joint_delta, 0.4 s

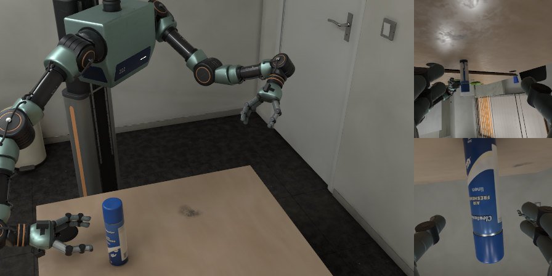R joints -16 64 37 -19 90 -29, 357 -614 855, 71 66 -24, -67 74 4, 88, tips 0 -53 146, 12 52 147, -12 52 147. L joints 50 -5 61 -128 105 5, 624 6 979, -8 -80 -60, 97 -20 14, 88, tips 0 53 146, 12 -52 147, -12 -52 147. Torso joints 666. Camera 1082 -1342 1748, -37 77 -51, 90 44 1

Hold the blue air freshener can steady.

R511468499500483463501t500500500i500500500m500500500 L580443363436463558501t500500500i500500500m500500500
